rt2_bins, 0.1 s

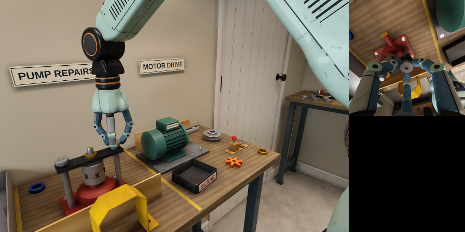R 477 174 153, 0 1 -100, -80 -60 -1, 25, tips 0 -21 146, 17 10 146, -18 10 146. Base. Camera -28 329 390, 77 -55 -31, -58 -81 -2

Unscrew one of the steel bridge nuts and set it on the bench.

0 128 128 128 128 127 173 239 128 128 128 128 128 128 128 128 128 128 128 128
